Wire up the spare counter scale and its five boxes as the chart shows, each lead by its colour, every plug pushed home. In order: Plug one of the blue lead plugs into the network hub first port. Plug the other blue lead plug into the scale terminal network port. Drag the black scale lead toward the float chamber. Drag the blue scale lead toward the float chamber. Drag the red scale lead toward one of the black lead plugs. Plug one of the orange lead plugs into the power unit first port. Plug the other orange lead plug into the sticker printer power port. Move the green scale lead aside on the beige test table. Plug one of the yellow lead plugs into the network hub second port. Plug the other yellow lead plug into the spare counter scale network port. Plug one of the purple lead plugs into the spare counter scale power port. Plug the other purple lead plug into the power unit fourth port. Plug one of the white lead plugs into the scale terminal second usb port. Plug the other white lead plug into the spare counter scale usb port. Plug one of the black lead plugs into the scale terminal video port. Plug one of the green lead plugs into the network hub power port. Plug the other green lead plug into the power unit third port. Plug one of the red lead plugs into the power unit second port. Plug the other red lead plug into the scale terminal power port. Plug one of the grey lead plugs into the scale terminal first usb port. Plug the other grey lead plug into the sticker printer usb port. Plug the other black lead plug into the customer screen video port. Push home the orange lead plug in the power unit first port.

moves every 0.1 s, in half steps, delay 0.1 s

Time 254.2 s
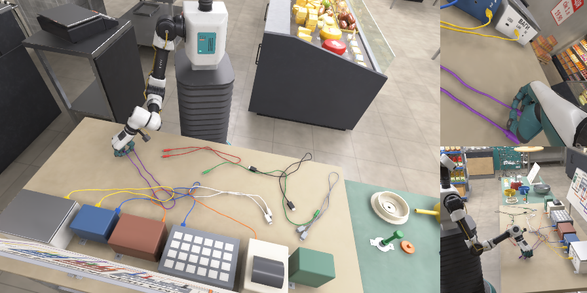C549 R405724429493599510419500441000t518537605i520553607m506543567r490540560l479539554e428701516

R502454502
R502468502i500495498m501500497r500501498l500501498
R502482502
hold
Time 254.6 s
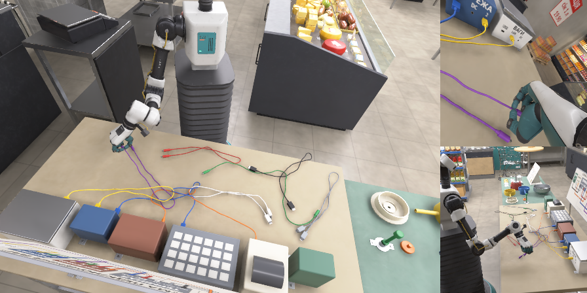C549 R405718429493599510419500441000t518537605i519553607m507543564r491540558l479540552e427700514

Rt500505498m500501499r499501499l500501499
hold
B500497503
R502496500m500501500r500502499l500501499 B499489512
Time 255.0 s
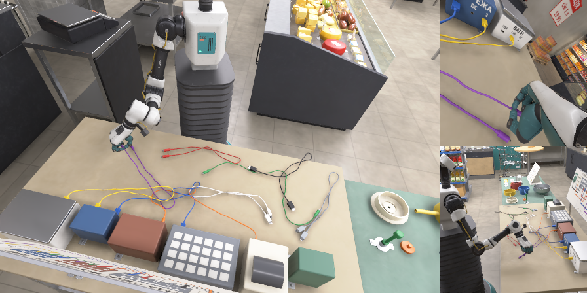C549 R405718429492599510419500441000t517537606i519553608m507544563r490541557l478541551e427700513

B499479524
B499469536
B499462545
B498456552
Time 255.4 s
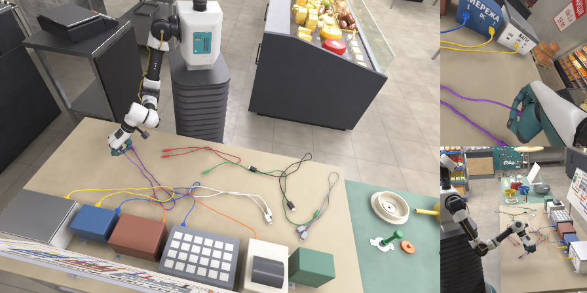C549 R405718421492599509424500435000t517537606i519553608m507545563r490543556l478542551e422700509

B498453555
B499454554
B499456552
B499461546
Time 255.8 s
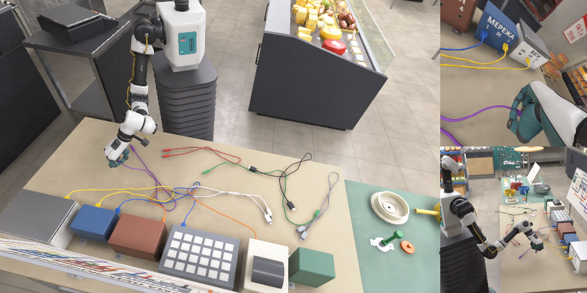C549 R407718406491599508435500424000t517537606i519553608m507545563r490543556l478542551e411700495

B499469537
B499478526
B499488514
hold
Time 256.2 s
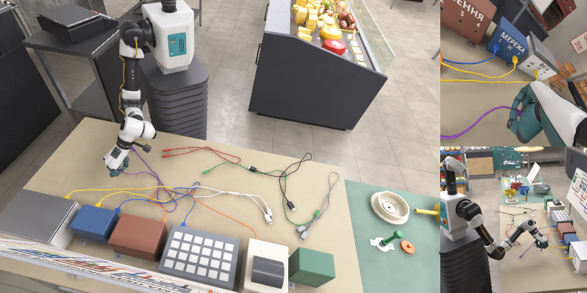C549 R410718397490599507443500418000t517537606i519553608m507545563r490543556l478542551e404700484

hold
hold
hold
R498498500500498500500
